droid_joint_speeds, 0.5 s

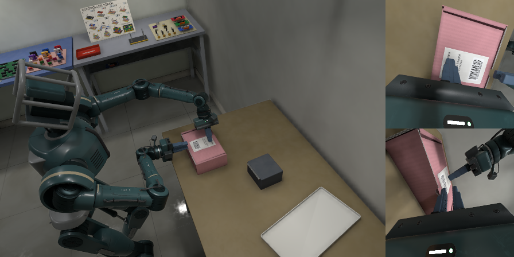R joints 62 2 -104 97 -22 -92 10, 485 101 102, 98 13 -14, 13 2 99, 14. L joints 87 22 -95 55 108 -71 -54, 611 114 92, 3 -34 -94, -99 -12 1, 0. Torso joints 366. Base. Camera 429 -907 1113, 8 74 -67, 97 -21 -12

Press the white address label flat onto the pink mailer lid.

[0.17, 0.44, 0.06, 0.59, 0.08, -0.09, -0.10, 0.87, 0.07, 0.20, -0.01, 0.44, -0.05, 0.04, 0.25, 1.00, 0.006, 0.000, 0.000, 0.000]
